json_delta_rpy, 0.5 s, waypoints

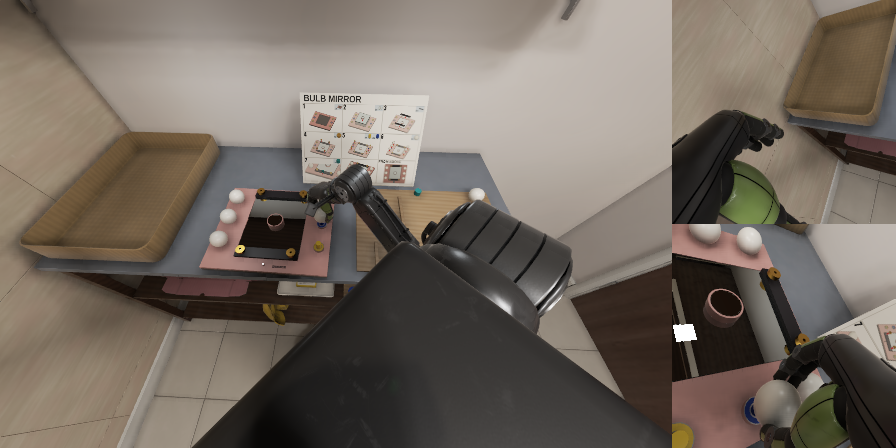R 403 -307 79, 0 0 -100, 100 -6 0, 41, tips 15 18 124, 24 74 125, 6 74 125, -10 42 56, -22 42 51. L 442 274 450, 0 0 -100, -100 0 0, 96, tips 15 12 123, 21 -106 124, 4 -106 125, -13 -107 122, -28 -104 102. Base. Head -44 55. Camera 74 -49 620, 41 -40 -82, -69 -72 0

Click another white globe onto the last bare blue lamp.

{"right": {"position": {"x": -1.4, "y": 4.0, "z": -28.2}, "rotation": {"roll": 0.0, "pitch": -0.1, "yaw": 0.0}, "grip": 0.27, "thumb": {"thumb_x": 2.3, "thumb_y": 22.0, "thumb_z": -5.2}, "index": {"index_x": -1.1, "index_y": -10.3, "index_z": -1.9}, "middle": {"middle_x": 0.2, "middle_y": -11.4, "middle_z": -3.1}, "ring": {"ring_x": -0.2, "ring_y": 0.2, "ring_z": -0.2}, "little": {"little_x": 0.4, "little_y": 0.0, "little_z": -0.1}}, "left": {"position": {"x": -0.4, "y": -0.4, "z": 0.2}, "rotation": {"roll": 0.0, "pitch": -0.1, "yaw": 0.0}}, "base": {"forward": 0.0, "left": -0.1, "turn_left": 0.0}, "head": {"pan": 0.1, "tilt": 0.0}}
